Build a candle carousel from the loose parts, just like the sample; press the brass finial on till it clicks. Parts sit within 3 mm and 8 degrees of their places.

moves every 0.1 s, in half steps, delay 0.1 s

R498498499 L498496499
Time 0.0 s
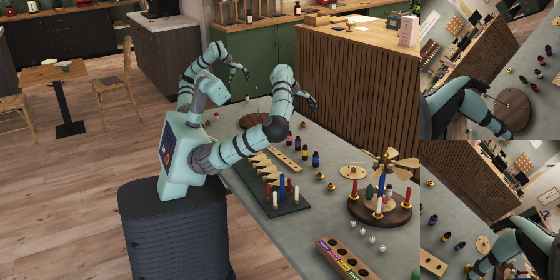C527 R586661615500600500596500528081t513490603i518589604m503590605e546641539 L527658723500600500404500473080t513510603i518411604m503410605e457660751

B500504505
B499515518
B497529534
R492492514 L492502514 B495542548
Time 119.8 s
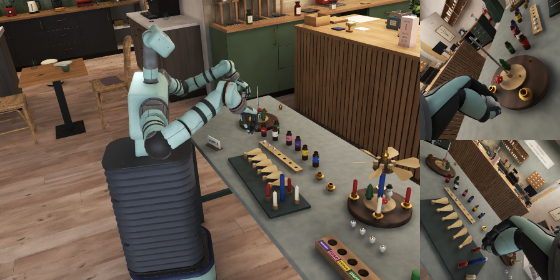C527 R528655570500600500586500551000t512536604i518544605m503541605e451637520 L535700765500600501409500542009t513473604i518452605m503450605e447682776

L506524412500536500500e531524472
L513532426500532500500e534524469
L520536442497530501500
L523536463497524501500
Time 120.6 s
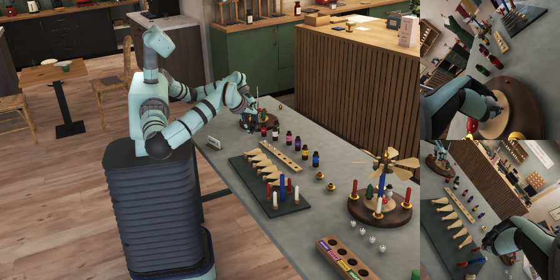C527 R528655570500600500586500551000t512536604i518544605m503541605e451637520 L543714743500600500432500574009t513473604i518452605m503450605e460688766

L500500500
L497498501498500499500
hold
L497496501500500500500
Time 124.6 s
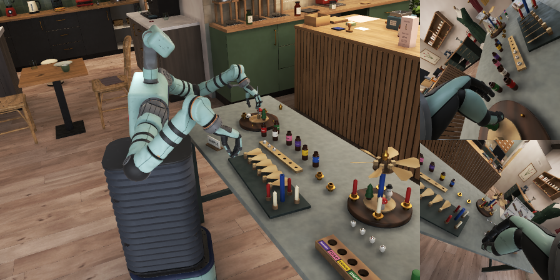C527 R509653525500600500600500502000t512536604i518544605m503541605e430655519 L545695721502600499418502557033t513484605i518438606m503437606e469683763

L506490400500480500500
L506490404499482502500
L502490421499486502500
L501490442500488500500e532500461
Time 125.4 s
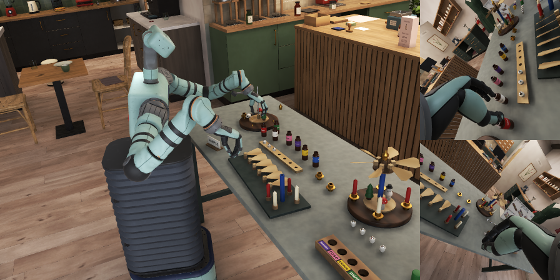C527 R509653524500600500600500502000t512536604i518544605m503541605e430655519 L547692693500600500409500541033t513484605i518438606m503437606e481682751

L499498502
hold
B501498500
B502492500
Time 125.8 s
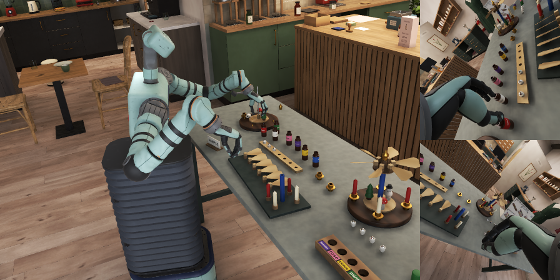C527 R509653524500600500600500502000t512536604i518544605m503541605e430655519 L548693693500600500409500541033t513484605i518438606m503437606e482682750

B504483500
B507475500
B510467500
B512459500
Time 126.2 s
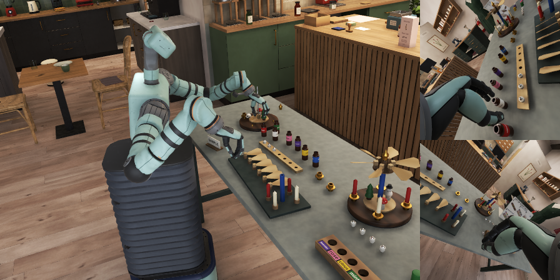C527 R512652517500600500600500502000t512536604i518544605m503541605e434655509 L550692685500600500409500541033t513484605i518438606m503437606e485682740

B514452500
B515447499
B516442499
B517438500
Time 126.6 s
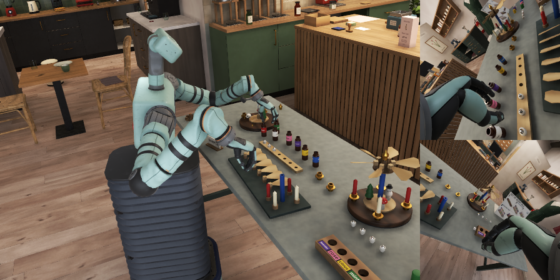C527 R521653495500600500600500501000t512536604i518544605m503541605e443655486 L559693664500600500409500542033t513484605i518438606m503437606e494682718

B518436500
B519435499
B519434499
B518435500
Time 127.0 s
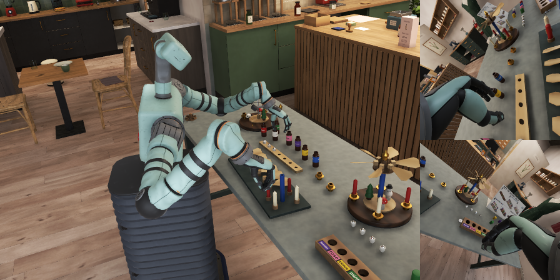C527 R533653463500600500600500501000t512536604i518544605m503541605e453655458 L572693632500600500409500542033t513484605i518438606m503437606e505682690

B518438500
B517441500
B515445500
B514451500
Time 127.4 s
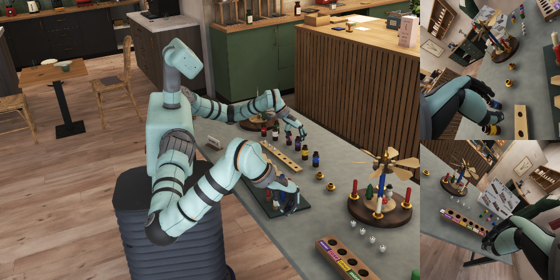C527 R542653440500600500600500501000t512536604i518544605m503541605e463655433 L580693609500600500409500542033t513484605i518438606m503437606e515682664

B512458499
B510465499
B508472500
B505481500
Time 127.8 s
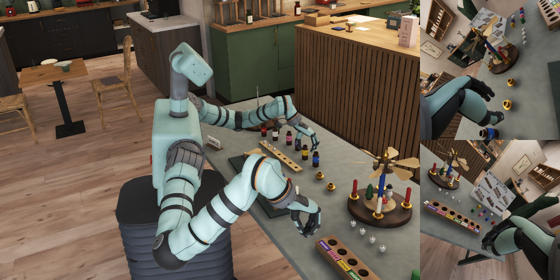C527 R548653423500600500600500501000t512536604i518544605m503541605e469655417 L587693591500600500409500542033t513484605i518438606m503437606e521682649

B503490500
hold
hold
hold
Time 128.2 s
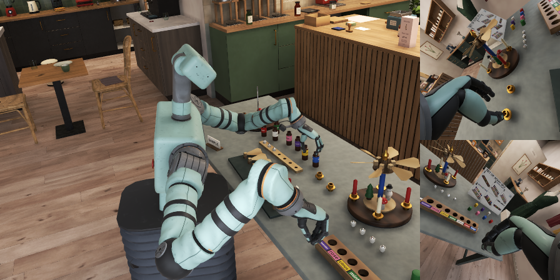C527 R549653419500600500600500501000t512536604i518544605m503541605e470655414 L588693588500600500409500542033t513484605i518438606m503437606e522682646

hold
hold
hold
hold
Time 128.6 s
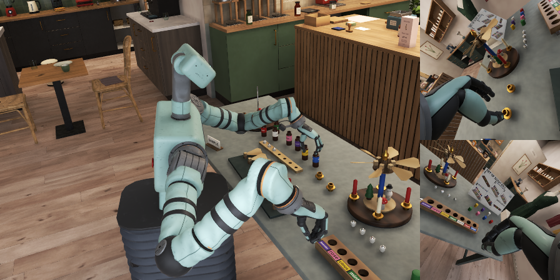C527 R549653419500600500600500501000t512536604i518544605m503541605e470655415 L588693588500600500409500542033t513484605i518438606m503437606e523682646

hold
L506512506500504500500
L518530509500508500500
L529546511500510500500
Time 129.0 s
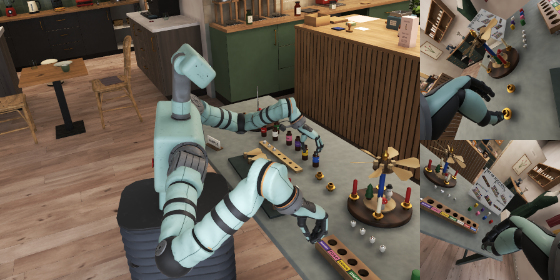C527 R549653420500600500600500501000t512536604i518544605m503541605e470655415 L591696589500600500410500545033t513484605i518438606m503437606e522684645

L535556515498514499500
L537560516498514499500
L531558515500514500500
L519542512501510498500
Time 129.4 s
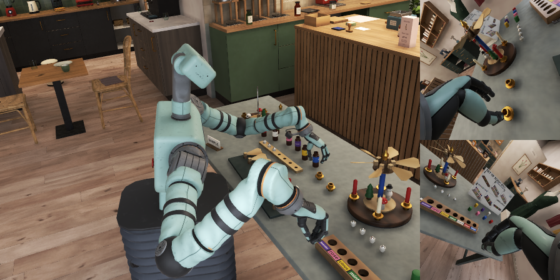C527 R549653420500600500600500501000t512536604i518544605m503541605e470655415 L598708591499600500415500553033t513484605i518438606m503437606e521687642

L507524504
L502510501498502499500
hold
hold
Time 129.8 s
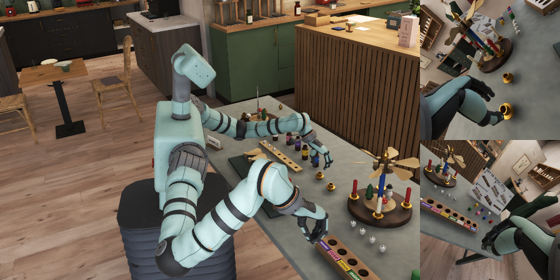C527 R549653419500600500600500501000t512536604i518544605m503541605e470655415 L600713592500600500417500556033t513484605i518438606m503437606e520689642

L496496502
hold
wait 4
L498496503
hold
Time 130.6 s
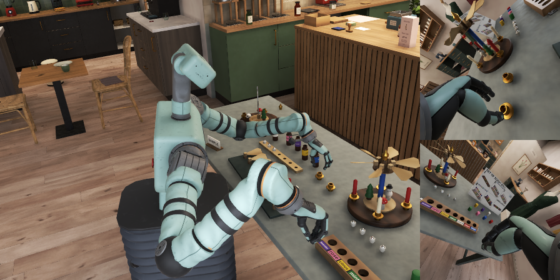C527 R549653420500600500600500501000t512536604i518544605m503541605e470655415 L600713592500600499417500556033t513484605i518438606m503437606e520689642

hold
hold
L499508502t500498500i499502500m500501500
L499520502501500498500t500493499i499505499m500502499
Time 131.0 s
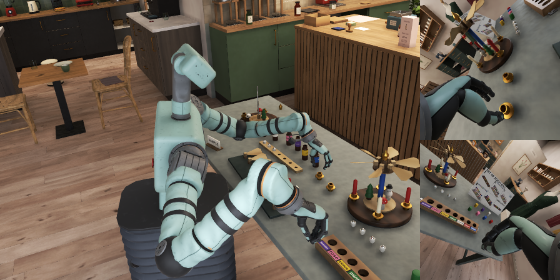C527 R549653420500600500600500501000t512536604i518544605m503541605e470655415 L600715592500600499417500556032t513483605i518439606m503438606e520689642

L499530502t500497500i500503500m500503500
L499536502t500497500i500503500m500502500
L498530503t500493499i500505499m500503499
L499520502t500499500i500501500m500501500
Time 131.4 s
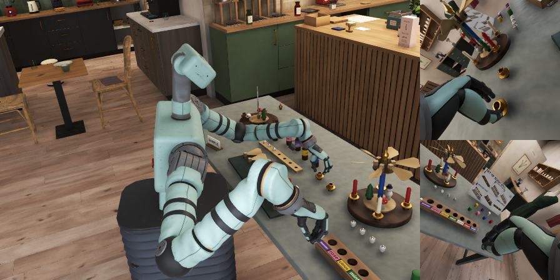C527 R549653420500600500600500501000t512536604i518544605m503541605e470655415 L600721593500600500417500556024t513478604i518443605m503440605e518692641

L499510502t500502500i500499500m500501500
hold
hold
Lt500498500i500503500m500503500
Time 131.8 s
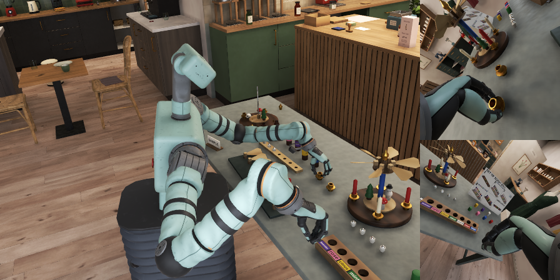C527 R549653420500600500600500501000t512536604i518544605m503541605e470655415 L600723593500600500417500556025t513480604i518442605m503441605e518692640

Lt500496500i500505500m500505500
hold
Lt500496500i500505500m500505500
Lt500497500i500505500m500505500
Lt500501500i500500499m500505500
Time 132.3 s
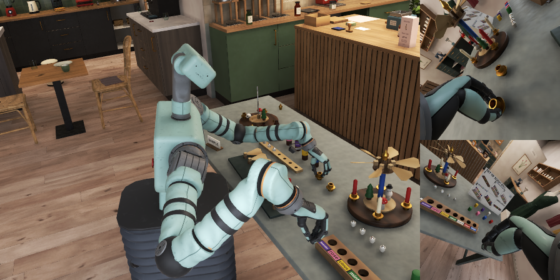C527 R549653420500600500600500501000t512536604i518544605m503541605e470655415 L600723593500600500417500556017t513477604i518446606m503447605e518692640

Li500499500m500505500
Lt500501500m500503500
Lt500493499i500505499m500501499
Lt501489498i500509498m500501499
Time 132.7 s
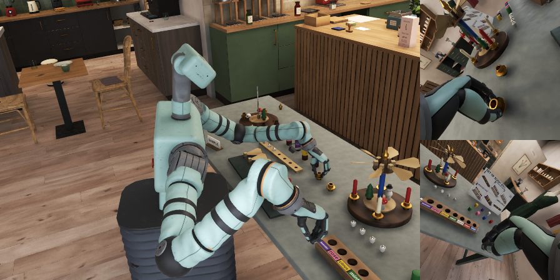C527 R549653420500600500600500501000t512536604i518544605m503541605e470655415 L600723593500600500417500556017t513478605i518446606m503451606e518692640

Lt501493499i500506499m500500499
Lt501493498i499506498m500501499
Lt501492498i499507498m500502499
Lt501491497
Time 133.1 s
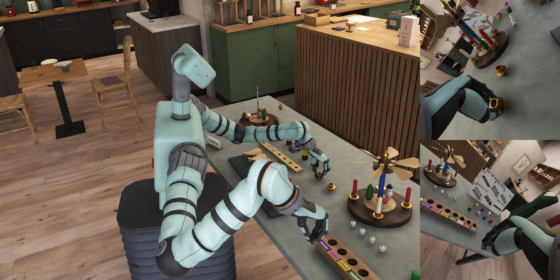C527 R549653420500600500600500501000t512536604i518544605m503541605e470655415 L600723593501600500417500556014t512476604i518448606m503451605e518692640

Lt501491498
L497496501
L496486502i499508498
L496472507500498500500
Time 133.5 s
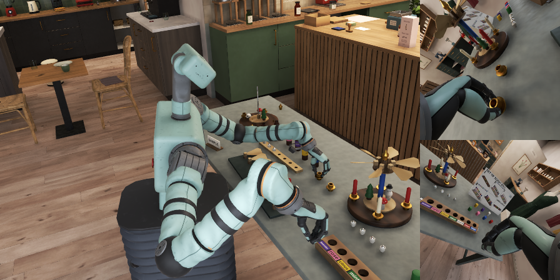C527 R549653420500600500600500501000t512536604i518544605m503541605e470655415 L600722593500600500417500556013t512475604i518447606m503451604e518692641

L487460520500496500500
L476452539500494500500
L465448563500492500500t501490497i500509497e473490547
L457450579499492502500t502488497i500510497
